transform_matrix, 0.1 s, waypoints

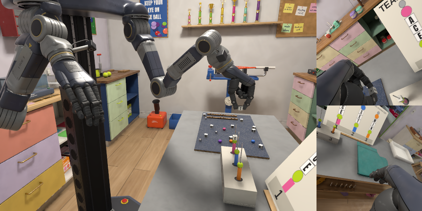R 355 -240 250, 0 0 -100, 100 0 0, 96, tips 15 -12 123, 21 106 124, 4 106 125, -13 107 122, -28 104 102. L 596 188 217, 0 0 -100, -83 -56 0, 3, tips 15 -34 124, 15 -60 126, 7 -44 73, -10 -40 65, -21 -39 58. Base. Camera 826 -493 412, -64 72 -28, 75 66 -2
right matrix: 0.002 1.000 -0.002 0.355 1.000 -0.002 0.001 -0.240 0.001 -0.002 -1.000 0.250; gripper: 0.096; thumb: 0.015 -0.012 0.123; index: 0.021 0.106 0.124; middle: 0.004 0.106 0.125; ring: -0.013 0.107 0.122; little: -0.028 0.104 0.102
left matrix: 0.557 -0.830 0.000 0.596 -0.830 -0.557 0.004 0.188 -0.004 -0.002 -1.000 0.217; gripper: 0.003; thumb: 0.015 -0.034 0.124; index: 0.015 -0.060 0.126; middle: 0.007 -0.044 0.073; ring: -0.010 -0.040 0.065; little: -0.021 -0.039 0.058
base: 0.000 0.000 0.000

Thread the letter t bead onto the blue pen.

right matrix: 0.002 1.000 -0.001 0.355 1.000 -0.002 0.001 -0.240 0.001 -0.001 -1.000 0.250
left matrix: 0.503 -0.864 0.003 0.610 -0.864 -0.503 0.002 0.141 0.000 -0.004 -1.000 0.219; gripper: 0.000; thumb: 0.015 -0.036 0.124; index: 0.015 -0.058 0.125; little: -0.021 -0.039 0.059
base: 0.000 0.000 -0.001
